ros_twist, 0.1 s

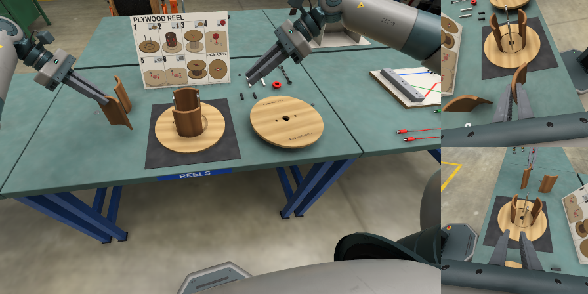R 624 -251 1102, 10 69 -72, 99 -15 -1, 24. L 751 218 1019, -10 -58 -81, -99 16 0, 11. Base. Camera 130 -21 1449, 59 -16 -79, -26 -97 0

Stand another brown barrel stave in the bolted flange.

right_twist: {linear: {x: 0.000, y: 0.000, z: 0.000}, angular: {x: 0.00, y: 0.00, z: 0.00}}
right_gripper: {position: 0.024}
left_twist: {linear: {x: -0.028, y: -0.062, z: 0.035}, angular: {x: -0.07, y: -0.07, z: 0.71}}
left_gripper: {position: 0.000}
cmd_vel: {linear: {x: 0.000, y: 0.000}, angular: {z: 0.00}}
